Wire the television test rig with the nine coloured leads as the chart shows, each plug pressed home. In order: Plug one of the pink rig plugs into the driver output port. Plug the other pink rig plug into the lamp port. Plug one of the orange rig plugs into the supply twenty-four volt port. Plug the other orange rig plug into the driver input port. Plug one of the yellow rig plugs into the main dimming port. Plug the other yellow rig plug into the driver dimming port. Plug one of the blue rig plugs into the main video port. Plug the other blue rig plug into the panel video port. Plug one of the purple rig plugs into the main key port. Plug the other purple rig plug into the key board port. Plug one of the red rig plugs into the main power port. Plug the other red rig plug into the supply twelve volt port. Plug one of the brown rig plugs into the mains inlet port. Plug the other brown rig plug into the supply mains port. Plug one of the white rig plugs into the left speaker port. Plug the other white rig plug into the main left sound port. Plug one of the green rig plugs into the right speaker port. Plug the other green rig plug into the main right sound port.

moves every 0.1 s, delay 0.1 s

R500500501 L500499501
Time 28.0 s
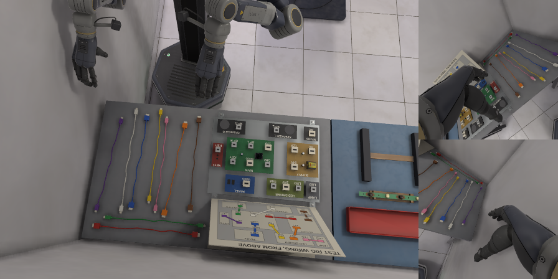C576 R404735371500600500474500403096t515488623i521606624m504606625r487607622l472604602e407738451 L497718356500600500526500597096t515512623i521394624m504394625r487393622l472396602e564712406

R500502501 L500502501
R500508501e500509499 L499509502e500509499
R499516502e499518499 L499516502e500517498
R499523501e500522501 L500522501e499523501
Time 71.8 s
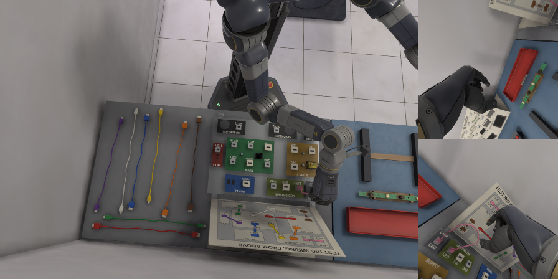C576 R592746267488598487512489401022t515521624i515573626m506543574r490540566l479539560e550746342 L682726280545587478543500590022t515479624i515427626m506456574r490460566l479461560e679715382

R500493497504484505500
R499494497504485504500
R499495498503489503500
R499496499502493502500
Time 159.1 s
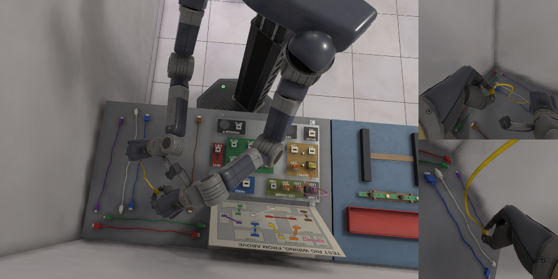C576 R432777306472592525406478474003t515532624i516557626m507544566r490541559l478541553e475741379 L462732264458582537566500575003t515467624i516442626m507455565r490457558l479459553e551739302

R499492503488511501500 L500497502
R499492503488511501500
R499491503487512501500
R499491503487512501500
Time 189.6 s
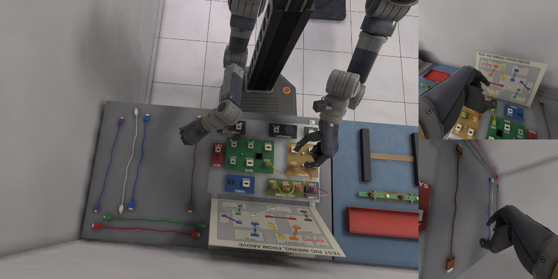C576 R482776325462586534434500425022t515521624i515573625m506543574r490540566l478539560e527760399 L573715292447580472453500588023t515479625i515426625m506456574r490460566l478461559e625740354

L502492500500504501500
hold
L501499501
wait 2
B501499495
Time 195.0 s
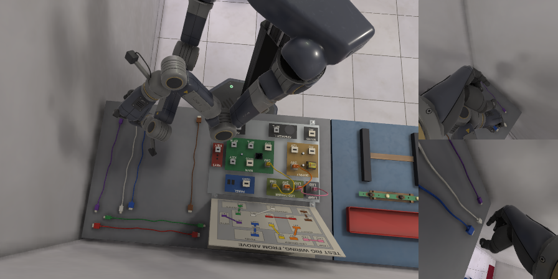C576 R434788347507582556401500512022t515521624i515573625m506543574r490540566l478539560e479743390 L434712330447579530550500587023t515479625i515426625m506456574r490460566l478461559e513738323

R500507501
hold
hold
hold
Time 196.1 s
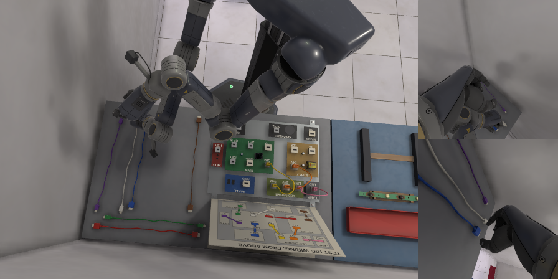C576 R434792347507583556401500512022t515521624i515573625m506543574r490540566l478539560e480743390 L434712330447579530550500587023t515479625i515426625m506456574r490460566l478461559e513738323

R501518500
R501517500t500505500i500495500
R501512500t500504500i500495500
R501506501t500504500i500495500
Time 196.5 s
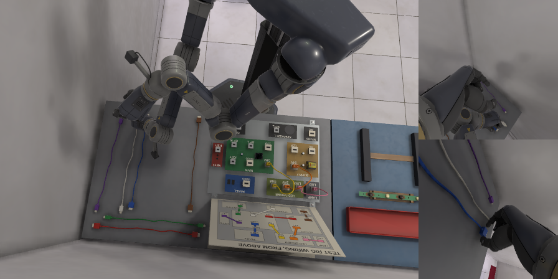C576 R434799347507583556401500512014t515526624i515568625m506543574r490540566l478539560e480742389 L434712330447579530550500587023t515479625i515426625m506456574r490460566l478461559e513738323

Rt500504500i500495500
Rt500504500i500494500
Rt500504500i500493500
Rt500504500i501492499
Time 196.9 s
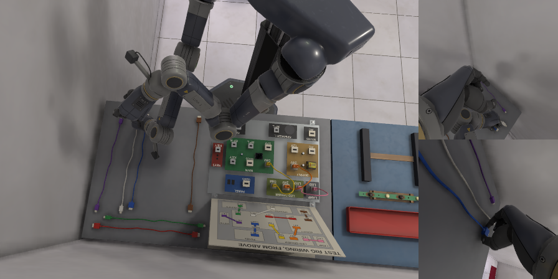C576 R434799346506583556401500512009t515530624i515565626m506543574r490540566l478539560e480742389 L434712330447579530550500587023t515479625i515426625m506456574r490460566l478461559e513738323

R501500502t501502499i501494498
R501493501t501507498i502489497m500500499r500500499l500501499
R501483499t501513496i502486495m500500497r500500497l501500497 L501500500
R501470496499498500500t501512497i502490497l501501497 L500503497498502499500
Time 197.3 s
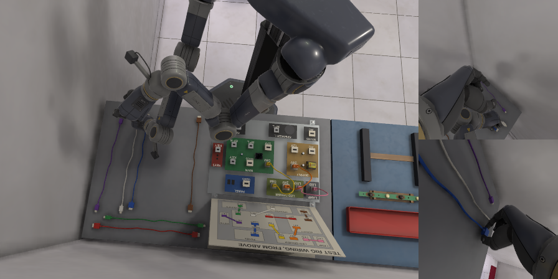C576 R434797346507583556401500512008t515530625i516561626m506543574r490540565l478539559e480742389 L434712330447579530550500587023t515479625i515426625m506456574r490460566l478461559e513738323

R503463494497497499500t501508498i501494498m500500497r500500497 L499508492495504498500
R506469493494494499500t501509497i501494498m500500497r500500497l501500498 L498515485491506496500
R509478492491491498500t501510497i501492497m500500497l500500498 L497520479489508494500
R511485492490489498500t501511497i501489497m500500497r500500497l500500498 L497522476487510494500
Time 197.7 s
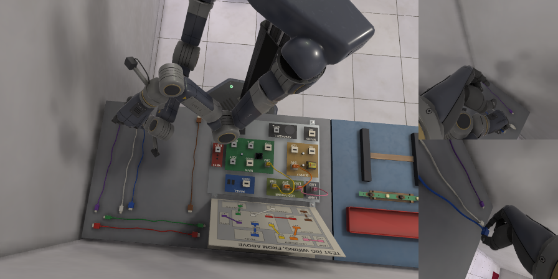C576 R435784343504587550400502505007t515531624i516562626m506544570r490540561l479539556e480744391 L433717324453585526556506583023t515479625i515426625m506456574r490460566l478461559e515739321

R511488492488487498500t501509498i501490498m500500497l500500498 L496523476487510494500
R512489492488487497500t501507498i501492498m500500497r500501497l500501498 L496524476487510494500
R512489492488487497500m500500497 L496524476486510494500
R511489491487487498500i501493498m500501498l500501499 L497524476487510494500
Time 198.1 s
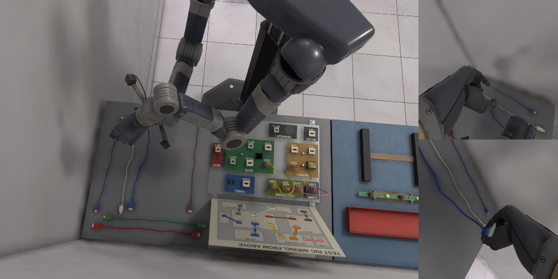C576 R440779338500594534401505485007t515530624i515562626m507544566r490540558l479540553e482749398 L432728313466593514569514571023t515479625i515426625m506456574r490460566l479461559e521741317

R511489491487488498500r499502500 L497524477487510494500
R512489491488488497500 L496524476487510494500
R511490492488487497500 L496524476487510494500
R511490492488487498500 L497524476486510494500
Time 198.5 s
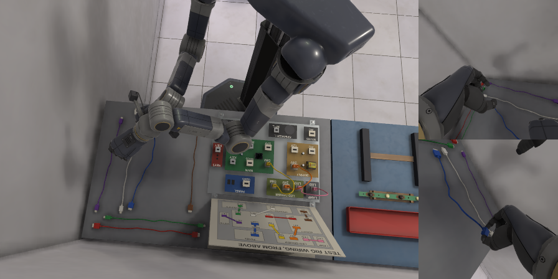C576 R445774333499599515407504465008t515530624i515562626m507545564r490542558l478541552e485753405 L430740301477597500581519555023t515479625i515426625m506456574r490460566l479461559e525743313

R510490493488489498500 L497524477486510494500
R508492495491491498500 L496524477487510494500
R505495497494494499500 L496525477487509494500e506498491
R503498498 L497525477487510494500
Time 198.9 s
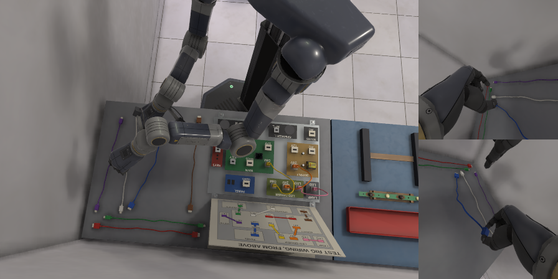C576 R449771329501600500414501450008t515530624i515562626m507545564r490542558l478541552e487756411 L429751289486597483590520538023t515479625i515426625m506456574r490460566l478461559e529743311

L497524476487510494500
R501499501499500500500 L497524476486510494500
L497524477486510494500
L497524477487510494500
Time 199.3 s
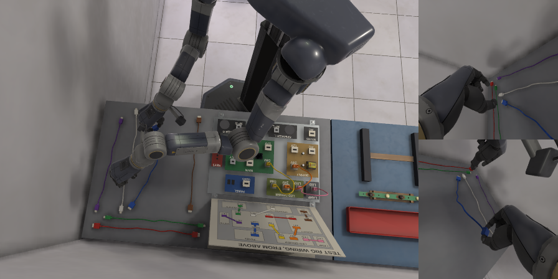C576 R449770329501600498414500449008t515530624i515562626m507545564r490542558l478541552e487756412 L428762277492593465597516519023t515479625i515426625m506456574r490460566l479461559e531742307

L497525477487510494500
L497525476487510494500
L498525476487510494500
L498525478487509495500
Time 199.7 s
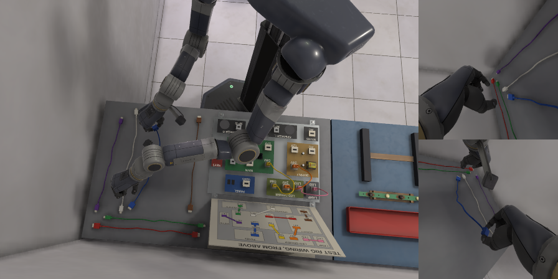C576 R449770329501600498414500449008t515530624i515562626m507545564r490542558l478541552e487756412 L426773266494585448600507502023t515479625i515426625m506456574r490460566l478461559e531740305

L498527481488509495500
L499529487492507496500
L500529493496503498500
L500523498498501500500
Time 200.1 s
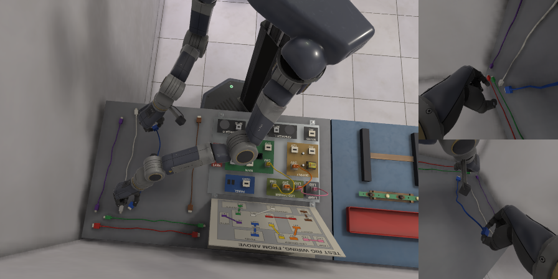C576 R449770329501600498414500449008t515530624i515562626m507545564r490542558l478541552e487756412 L426786257494577437599499490023t515479625i515426625m506456574r490460566l478461559e530738304

L500515501
L501507501
hold
hold
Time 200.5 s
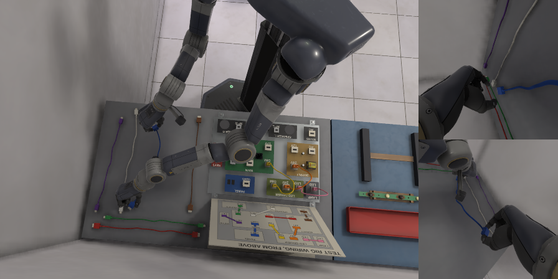C576 R449770329501600498414500449008t515530624i515562626m507545564r490542558l478541552e487756412 L425792257494577436599499489023t515479625i515426625m506456574r490460566l478461559e529739305

hold
hold
hold
L500499502
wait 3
L501498502500503500500
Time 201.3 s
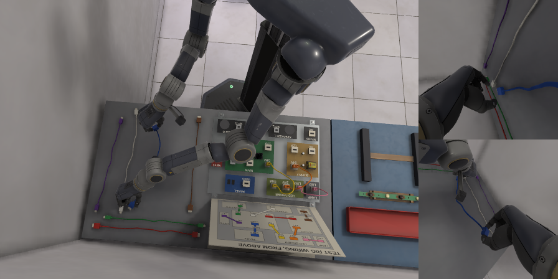C576 R449770329501600498414500449008t515530624i515562626m507545564r490542558l478541552e487756412 L425792257494577436599499489023t515479625i515426625m506456574r490460566l479461559e528739305

L502498502500506500500
L503500501500510500500
L504500501500514500500
L504498501500516500500e509491483
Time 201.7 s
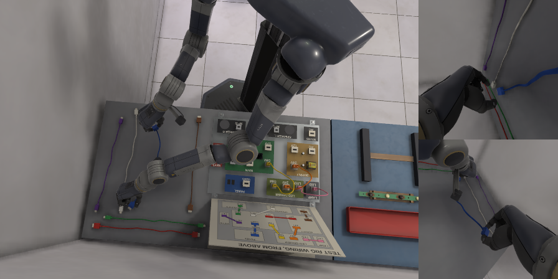C576 R449770329501600498414500449008t515530624i515562626m507545564r490542558l478541552e487756412 L425792258488577437598499480023t515479625i515426625m506456574r490460566l479461559e531739303

L504499501500517500500
L504499500500516500500
L503499500500515500500
L502498501500512500500
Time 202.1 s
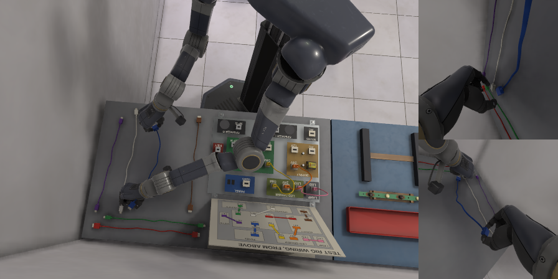C576 R449770329501600498414500449008t515530624i515562626m507545564r490542558l478541552e487756412 L426792258473577442590499457023t515479625i515426625m506456574r490460566l479461559e535736297

L502498502501508500500
hold
L501499501500501500500
hold
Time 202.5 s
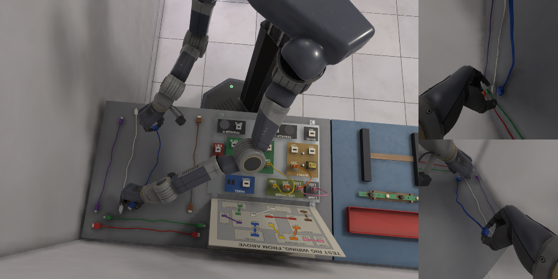C576 R449770329501600498414500449008t515530624i515562626m507545564r490542558l478541552e487756412 L427792258466577446584499446023t515479625i515426625m506456574r490460566l479461559e535735296

hold
L501508501498500501500t500495500i500503501
L501517501497500502500t500494500i500504501
L501517502496501503500i500505500
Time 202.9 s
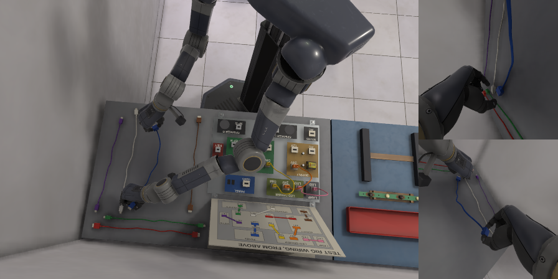C576 R449770329501600498414500449008t515530624i515562626m507545564r490542558l478541552e487756412 L427793257465576445584499446021t515478625i515427625m506456574r490460566l479461559e535735297

L501512502496501503500t500495500i500507500
L502506502t500495500i500507500
L502501501t500495500i500506500
Lt500495500i501508500
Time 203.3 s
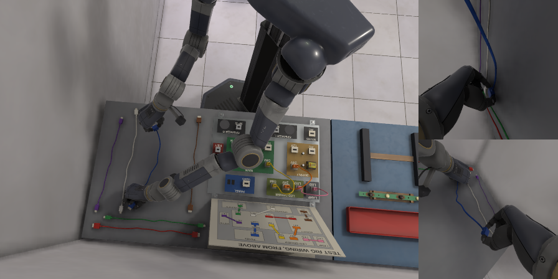C576 R449770329501600498414500449008t515530624i515562626m507545564r490542558l478541552e487756412 L427799257462572442584500445011t515471625i515434626m506456574r490460566l479461559e534738300

Lt500495499i500504499
Li501508498
L501499501t501490497i502512496m500500497r500500498l500500498
L501491503t501490497r500500497l501500497
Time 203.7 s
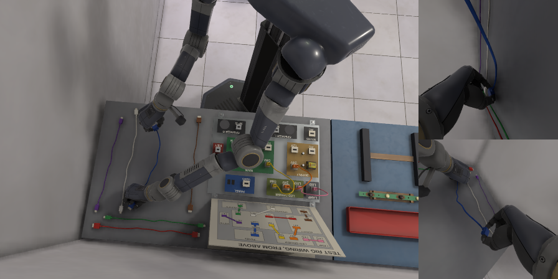C576 R449770329501600498414500449008t515531624i515562626m507545564r490542558l478541552e487756412 L427799257462572442583500445007t515469625i515436626m506456574r490460566l479461559e534738300

R500499501 L501482507t501491497i501510497m500500497r500500497
R493497503498500499500 L502471511500499501500t501493498i501507498m500500497r500500497l501499497e513496489
R484495505495500497500 L502465514501498501500m500500497r500500497e515496489
R471492508492500495500 L502470514503494503500m500500497r500500497l500500498
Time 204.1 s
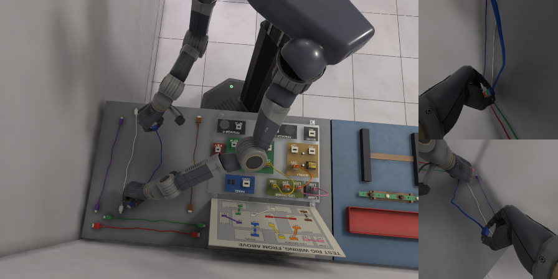C576 R448770329502600497414500449008t515530624i515562626m507545564r490542558l478541552e487756412 L427792260462572442584500445007t515469624i515438626m506456570r490460562l479460556e539738298

R459489510489500494500 L501480512505490506500t501492498i501509498m500500497r500499497l500500498
R453487511487501493500 L501489510507488507500t501490497i501510497m500500497l500500498
R452487512487501493500 L502492509507487508500t501493498i501507498m500500497l500499498
R452487512487500493500 L502493510507486509500r499499499
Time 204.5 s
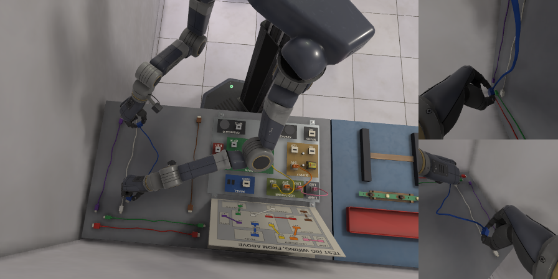C576 R432766332511598482414500449008t515530624i515562626m507545564r490542558l478541552e483756413 L428783264464574442590510457007t515469624i515438626m507456566r490459559l479460553e543741300

R453488512487501493500 L502494510507486509500t501492498i501507498
R454488512487501493500 L502494509507486509500r500499499
R457489511487501493500t500507499m500500501 L502494508507486509500t501493498
R467491508490501495500t500508499i501492498 L502494508507486509500t501491498i501508498
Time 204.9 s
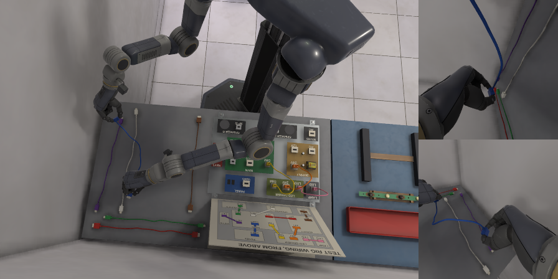C576 R411760335522590463413501450008t515530624i515562626m507545564r490542558l478541552e475752411 L428781268466575443594526479007t515469624i516438626m507456564r490458558l478459552e545750312

R480494506494500497500t501510498i502491497m500500499r500500499 L503494508507486508500t501493498i501507498r500499499
R491497503497500499500t501511497i502489497l500501499 L504494508507486508500t501492498i501508498
Rt501507498i501493498 L503493508507486509500t501493498i501507498
L503494509507486509500t501492498i501508498
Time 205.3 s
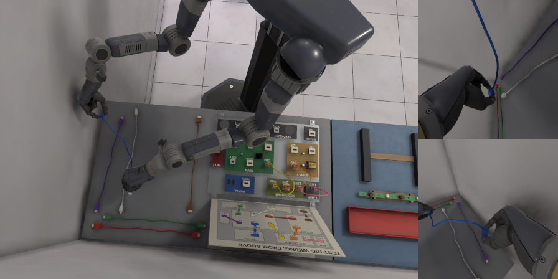C576 R400758337527585454413501450007t515531625i516562626m507545564r490542557l478541552e469749410 L429778272468577445592540503007t515469624i515438626m507456564r490458557l479459552e543755324

Rm500500501l501500501 L503494509507486508500t501491497i501509497
Rr500500501 L503494508507486508500t501492498i501508498m500499499
R501499501 L502494507507487508500t501493498i501507498
L502496504504492505500m500500501r500500501
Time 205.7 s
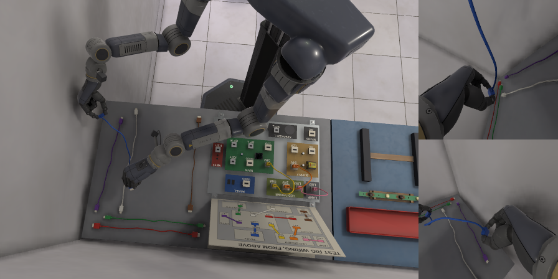C576 R400758337527585454413500450008t515531624i515562626m507545564r490542557l478542552e469749410 L430776276469579447583550527007t515469624i515438626m507456564r490457557l479459552e542757333

L501498502501497502500
L501499500t500493499
hold
hold
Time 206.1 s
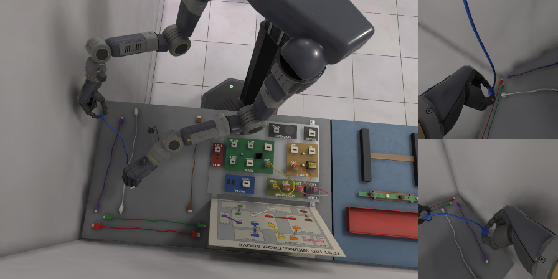C576 R400758337527585454413500450008t515531624i515562626m507545565r490542558l478542553e469749410 L430775277469580448578552535008t515469624i515438626m507456565r490457558l479459552e541757334

hold
R502499500
hold
hold
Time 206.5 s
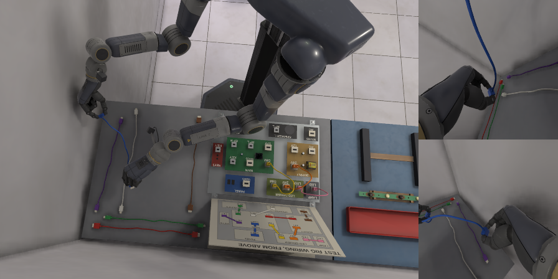C576 R400758337527585454413500450008t515531624i515562626m507545565r490542558l478542553e469749410 L430775276470580448578552534008t515469625i515438626m507456565r490457558l479459552e541757334

R501500500
hold
hold
L502497504503494504500
L503495507506488507500
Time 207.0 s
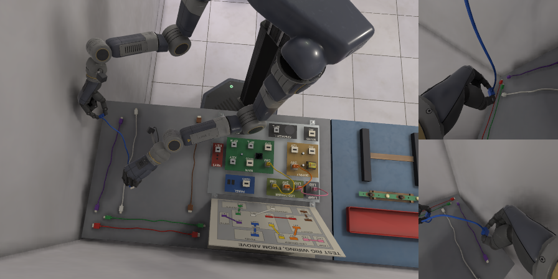C576 R401758337527585454413500450008t515531624i515562626m507545565r490542558l478542553e469749410 L430775276470580448578552534008t515469625i515438626m507456565r490457558l479459552e541757334

L503494509507487508500t501492498
L503493508508486509500t501493498
L503493508508486509500l500500501
L503493508507486509500
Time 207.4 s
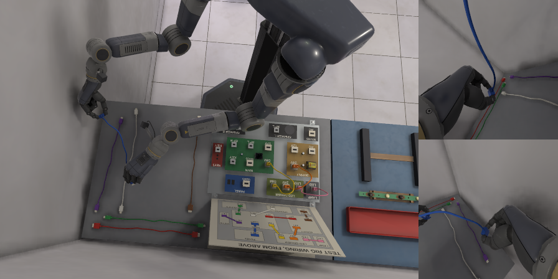C576 R401758337527585454413500450008t515531624i515562626m507545565r490542558l478542553e469749410 L431773280469581450563556554007t515469625i515437626m507456565r490457558l479459552e540757337

L502494508507486509500
L502494508507486508500t501492498
L503494508507486508500t501493498
L503494508508486508500
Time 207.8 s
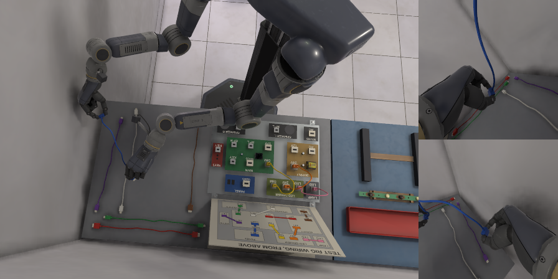C576 R401758337527585454413500450008t515531624i515562626m507545565r490542558l478542553e469749410 L432770283469582453541557571007t515469624i515437626m507456565r490457558l478459553e537756339

Rt502507498 L503494508508486508500
L503494508507486508500
L503494508507487509500
L503494508508487509500
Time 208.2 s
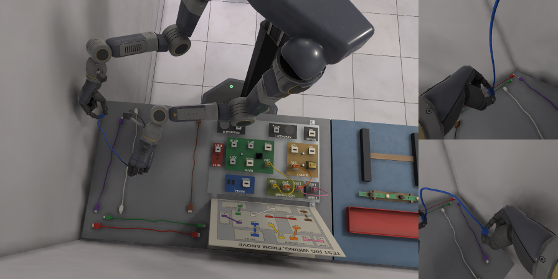C576 R401758337527585454413500450008t516531624i515562626m507545565r490542558l478542553e469749410 L433768287467583455517552584007t515469624i515437626m507456565r490457558l478459553e532754341

L503494508508486508500
L503494508507486508500
L503494508507486508500
L503495508508486508500
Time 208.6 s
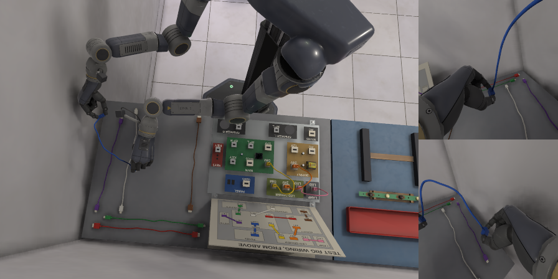C576 R401758337527585454413500450008t516531624i515562626m507545565r490542558l478542553e469749410 L433766291465584458492542590007t515469624i515437626m507456565r490457558l478459553e527752343

L503494508508487508500
L504494508507487508500
L504494508507486508500
L503494508508486509500
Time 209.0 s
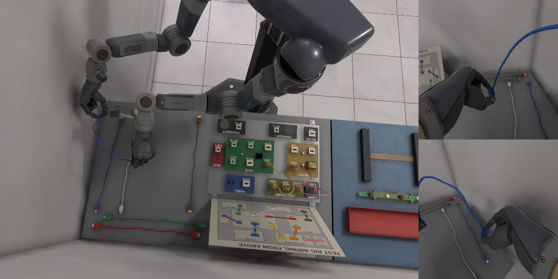C576 R400758337527585454413500450008t516531624i515562626m507545565r490542558l478542553e469749410 L434764294463584460468529590007t515469624i515437626m507456565r490457558l478459553e521749345

L503494508508486509500
L503494508507486508500
L503494507507487508500
L503495507507488508500
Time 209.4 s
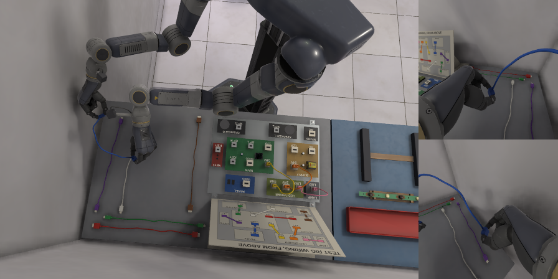C576 R400758337527585454413500450008t516531624i515562626m507545565r490542558l478542553e469749410 L435761298460583461446514583007t515469624i515437626m507456565r490457558l478459553e516745348

L503496506506490506500
L502496504504494503500
L502498501502497501500
hold
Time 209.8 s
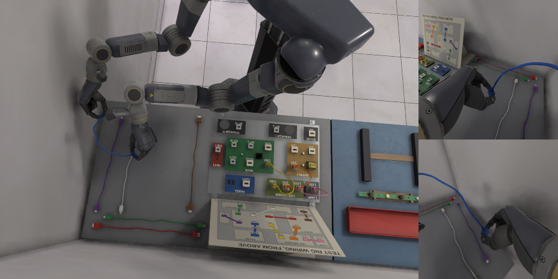C576 R400758337527585454413500450008t516531624i515562626m507545565r490542558l478542553e469749411 L435760300458582462434501575007t515469624i515437626m507456565r490457558l478459553e513743349

hold
Rt500507498
hold
hold
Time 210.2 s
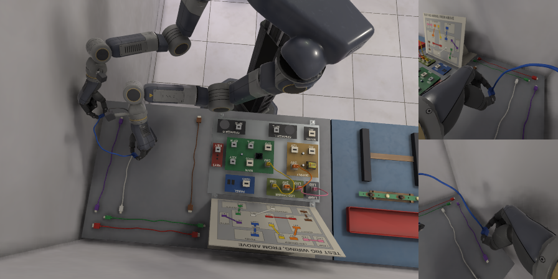C576 R400758337527585454413500450008t516531624i515562626m507545565r490542558l478542553e469749410 L435759300458582462433501574007t515469624i515437626m507456565r490457558l478459553e512742349

L502500499
hold
hold
L501499500500500501500
hold
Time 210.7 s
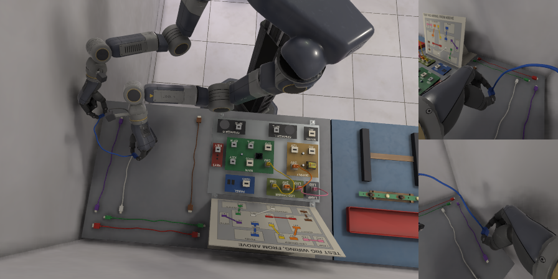C576 R400758337527585454413500450008t516531624i515562626m507545565r490542558l478542553e469749411 L436760300458582462433501574007t515469624i515437626m507456565r490457558l478459553e512743349

B499500503
B498499510
B495497521
B492495533
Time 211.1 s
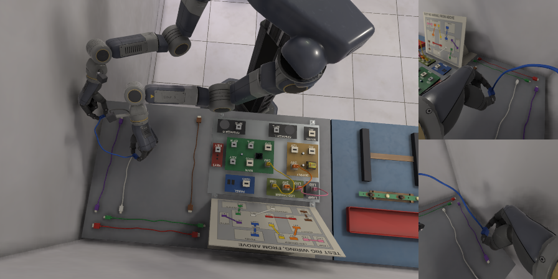C576 R401758336527585454414500449008t516531624i515562626m507545565r490542558l478542553e469749410 L437760299458582461432500573007t515469624i515437626m507456565r490457558l478459553e513743349

B490494544
B488493553
B486491560
B484490567
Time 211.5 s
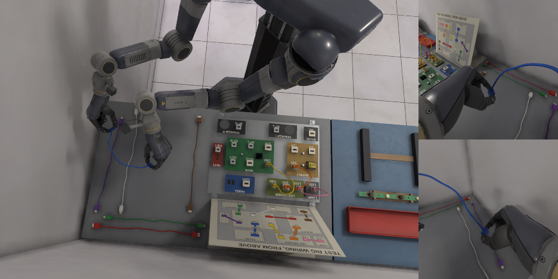C576 R413758322533585458421500438008t516531624i515562626m507545565r490542558l478542553e471750404 L453759290464582456423500564007t515469624i515437626m507456565r490457558l478459553e523743350

B483490572
B483489575
B483489576
B483489576
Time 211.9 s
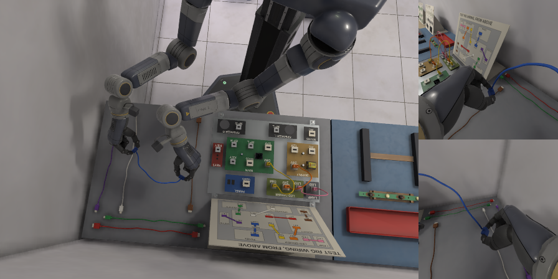C576 R437758303541585466437500423008t516531624i515562626m507545565r490542558l478542553e475749396 L483760280474582449411500546007t515469624i515437626m507456565r490457558l478459553e537743354

B483489573
B484490569
B486491564
B487492557
